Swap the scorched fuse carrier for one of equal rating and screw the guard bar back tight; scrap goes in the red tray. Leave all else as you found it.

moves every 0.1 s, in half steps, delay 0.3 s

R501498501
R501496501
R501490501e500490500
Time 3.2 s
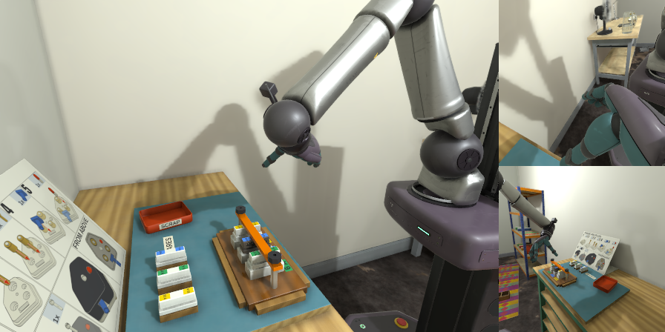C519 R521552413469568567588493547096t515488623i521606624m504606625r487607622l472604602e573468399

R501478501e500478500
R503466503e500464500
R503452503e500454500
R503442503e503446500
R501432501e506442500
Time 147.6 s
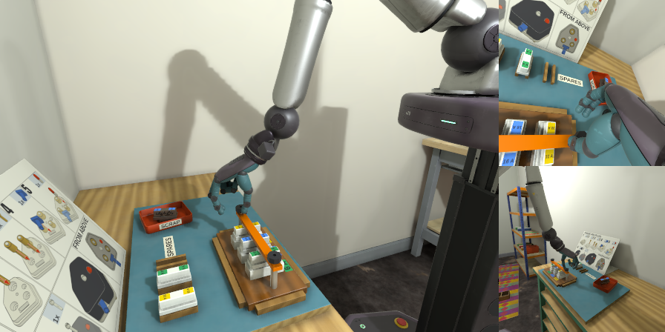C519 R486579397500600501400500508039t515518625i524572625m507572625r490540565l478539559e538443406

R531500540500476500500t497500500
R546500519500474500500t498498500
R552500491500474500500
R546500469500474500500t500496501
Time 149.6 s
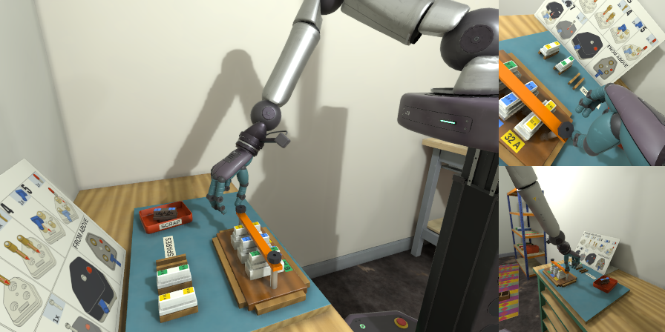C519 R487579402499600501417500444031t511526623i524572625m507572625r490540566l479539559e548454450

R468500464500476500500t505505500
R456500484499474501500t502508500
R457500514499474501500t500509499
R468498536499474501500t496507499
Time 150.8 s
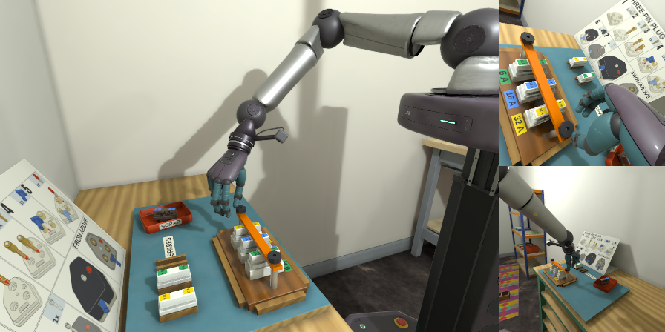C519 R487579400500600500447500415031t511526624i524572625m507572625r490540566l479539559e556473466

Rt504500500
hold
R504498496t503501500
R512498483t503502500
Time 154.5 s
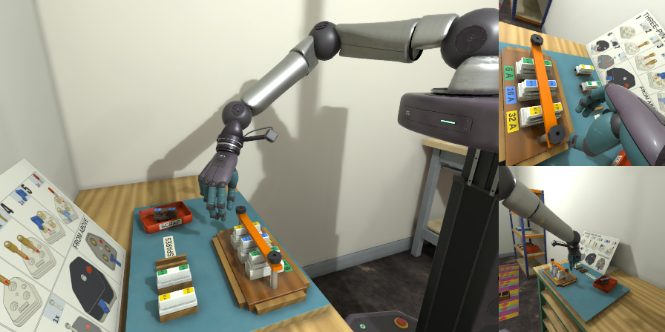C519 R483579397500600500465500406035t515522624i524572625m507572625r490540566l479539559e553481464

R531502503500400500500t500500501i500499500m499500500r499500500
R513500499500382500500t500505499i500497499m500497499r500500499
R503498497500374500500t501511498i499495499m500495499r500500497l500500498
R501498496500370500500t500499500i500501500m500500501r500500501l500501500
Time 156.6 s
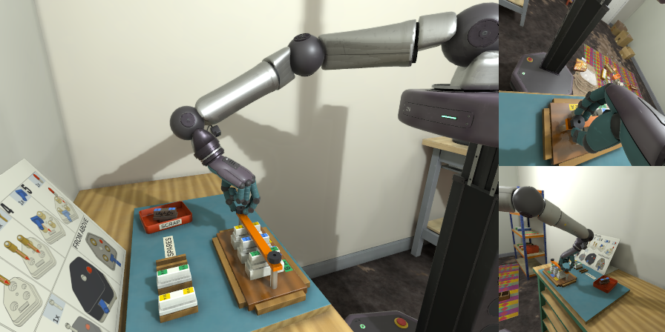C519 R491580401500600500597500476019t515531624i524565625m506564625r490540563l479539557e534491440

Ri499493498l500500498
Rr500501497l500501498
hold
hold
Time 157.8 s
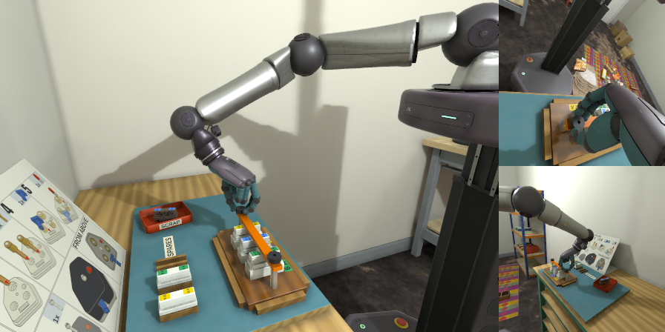C519 R492580401500600500597500476018t515531624i524564625m507563625r490542556l478542551e535491440

hold
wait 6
R503498503500538500500
R503498503500576500500e533508557
R501496504500610500500
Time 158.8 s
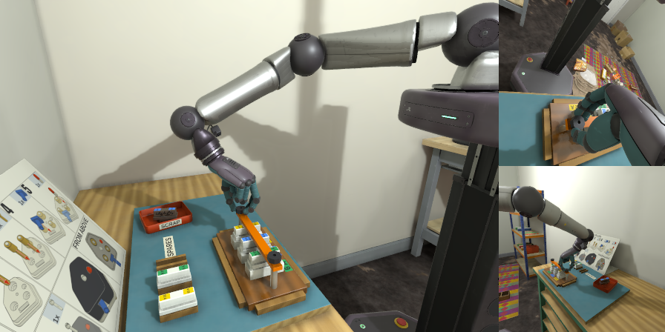C519 R492580401500600500597500476018t515531624i524564625m507563625r490542556l478542551e535491440

R503496503500624500500
R501496501500628500500e575494600
R501496501500630500500
R501496501499630501500t504515496r500501500
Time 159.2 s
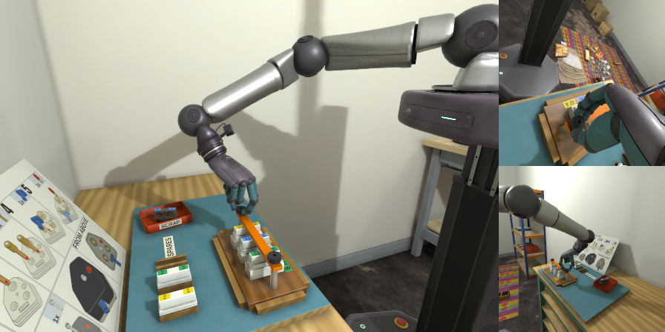C519 R492580401500600500576500436018t513531624i524564625m507564625r490542556l478542551e540492450

R501496501499630501500
R503496500499632501500e573450566
R503496500499632501500
R503498500499632501500
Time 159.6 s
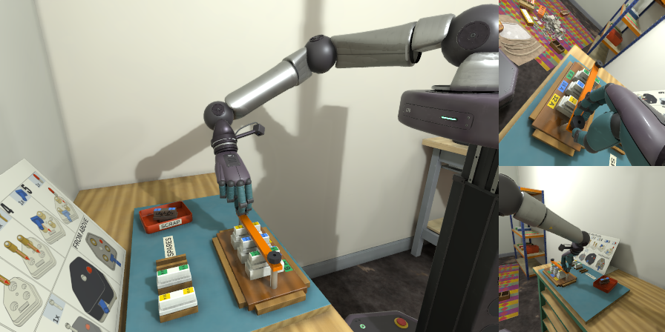C519 R492580401500600501527501404018t513531624i524564625m507564625r490542556l478542551e549490461

R501498499500492500500t506514496e499504499
hold
hold
Rt507515495i498493498
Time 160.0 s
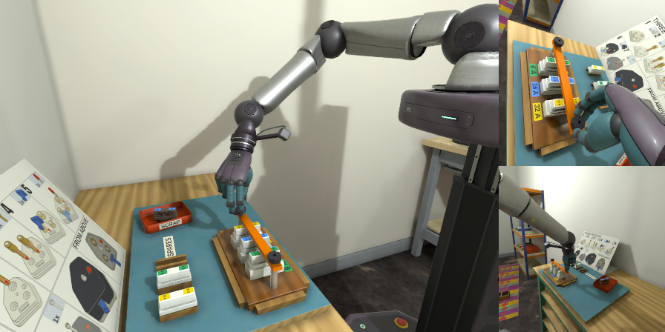C519 R492580401501600502459502409017t511532624i524564625m507564625r490543556l478542551e558480469

R503498500
R503498500500498500500
R504498499500526500500
R504498499501560501500
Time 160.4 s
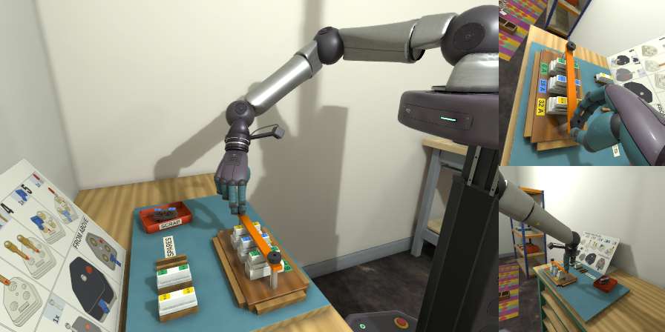C519 R492580402501600502486502401017t516531624i524565625m507563625r490543556l478542551e557484468

R504498499501590501500
R504500499500604503500
R503498500500584503500
hold
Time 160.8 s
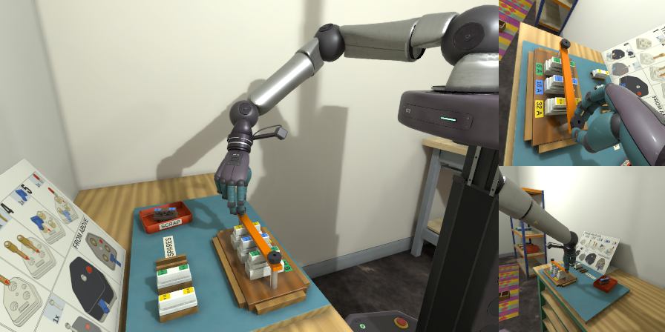C519 R492580401501600502470502404017t514531624i524564625m507563625r490543556l478542551e558482469

R501498501499524501500t510515496m499492497
hold
Rt512515496
hold
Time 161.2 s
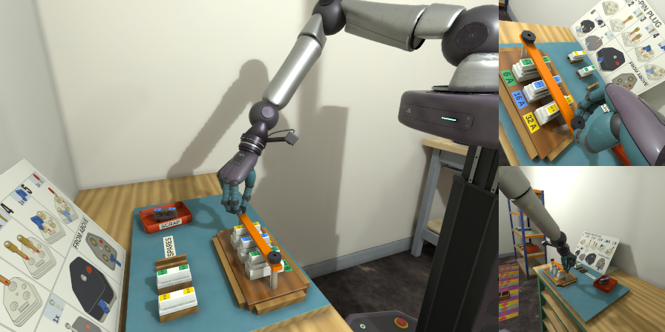C519 R492580401501600502434502424016t510532623i524563625m507563625r490543556l478542551e555465463

Rt511513496i499494498m499493497
R503498500501496501500t504505499i499498499m500497499
R503498500501492501500t499499500i500501500m500501500
R503498500500490500500t500497500i500503500m500503500
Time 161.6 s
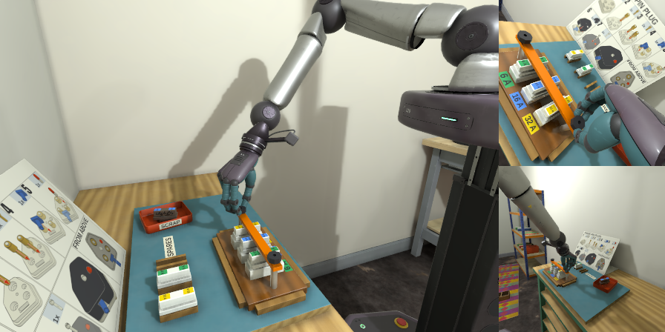C519 R492580401501600501433501426016t511532623i524563625m507563625r490543556l478542551e554464462

R503498500500494500500t500495500i500504500m500505500
R501486501t503491500i500508500m500509500r500499502l500499503
R503470500499498501500t503493501m500507500r500498506
R504448501490496507500t504495501i500504501m500504500r500499505l501498506
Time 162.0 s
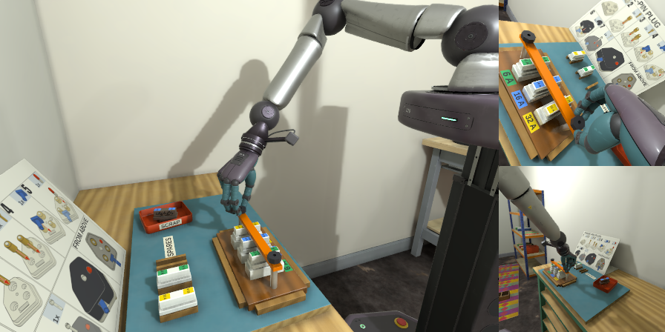C519 R492580401500600502436501423021t510530624i524566625m507565625r490543556l478542551e555465463

R508432506480494514500r500499503l500499503
R511420511471492522500r500500502l500500503
R514412514467490526500r500500502l500500502
R513416516469490525500r500500502
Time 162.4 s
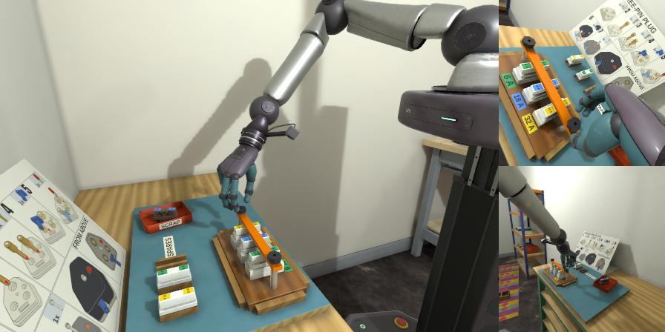C519 R492575401499600499437499422036t514522624i524573625m507573625r490541561l478540556e557464465

R511426514470490524500r500500502
R507448510477492517500r500500502l501500501
R504470504
hold
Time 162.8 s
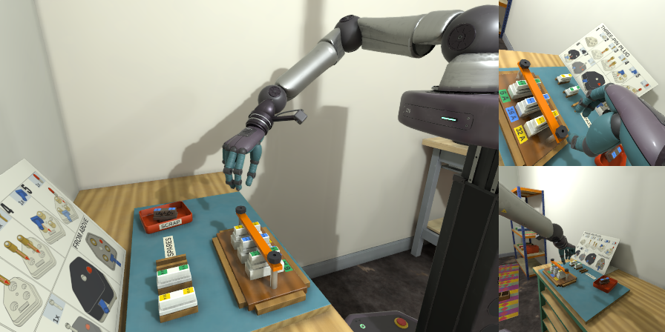C519 R494563403487598483443478421036t514521625i524572626m507573625r490541563l478540558e575475479

Rr500499501l500499501
hold
hold
hold
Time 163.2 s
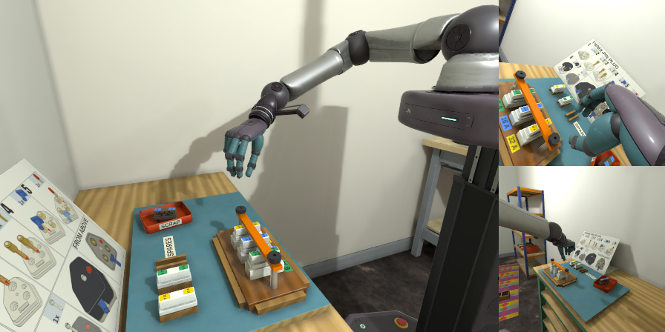C519 R494558404482595475446469422036t514521625i524572626m507573625r490541565l479540559e585484483

hold
R503500497
hold
hold
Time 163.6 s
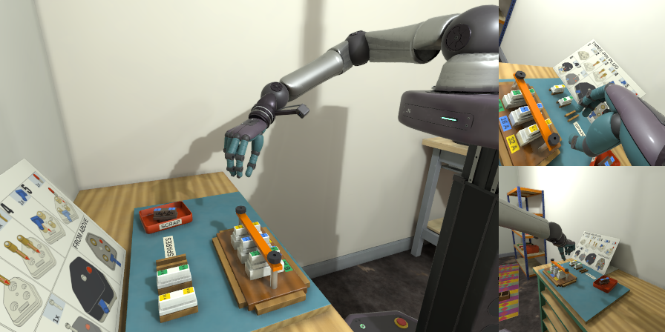C519 R494558404482595474446469422036t514521625i524572626m507573625r490540566l479539560e585484484

hold
hold
hold
hold
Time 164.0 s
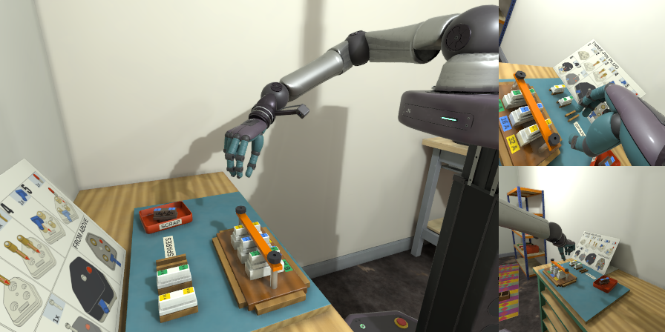C519 R494558403482595474446469422036t514521625i524572626m507573625r490540566l479539560e585484483

done
